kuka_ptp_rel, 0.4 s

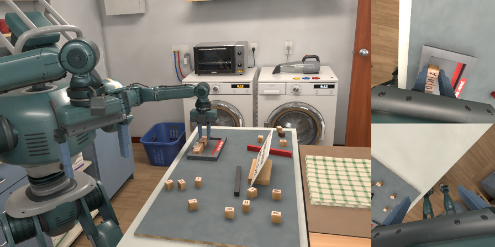R joints 126 13 -103 71 -56 98 -124, 479 -44 1175, 0 0 -100, 0 -100 0, 110. L joints 102 142 -96 101 81 -93 82, 34 645 905, -1 0 -100, 84 55 -1, 25. Torso joints 377. Base. Camera 1075 -293 1456, -74 59 -33, 64 76 -7

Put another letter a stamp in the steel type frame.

L: PTP_REL {A1 -0.01, A2 0.18, A3 -0.22, A4 0.33, A5 -0.12, A6 0.27, A7 -0.19}
L: GRIP(40.0)
